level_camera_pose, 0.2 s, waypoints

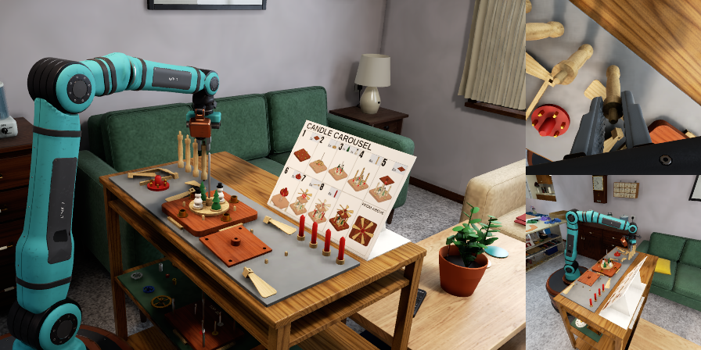R -182 538 1618, 0 100 0, 100 0 -3, 18. Base. Camera 675, 1 36 93, 100 -4 0
R455635655500600500600500497018 B500500500

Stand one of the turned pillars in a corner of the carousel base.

R455617627500600501600500497007
